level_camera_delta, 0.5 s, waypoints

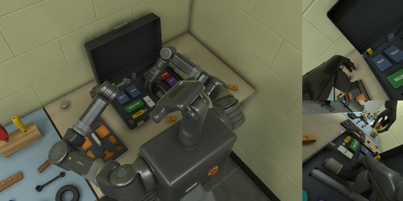R 13 1228 940, 0 100 0, -81 0 -59, 30, tips 15 23 124, 24 68 126, 6 68 125, -10 42 56, -22 42 51. L -226 1115 776, 0 100 0, 59 0 -81, 34, tips 15 -22 124, 24 -71 125, 6 -71 125, -10 -40 66, -21 -39 59. Base. Camera 1268, 0 82 57, 100 0 0

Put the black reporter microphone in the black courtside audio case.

R500488500500500500511t500495500i500507500m500505500r500499504l500499504 L500500500500500500501t500501500i499500500m500501500r500500500l500500500 B500500500
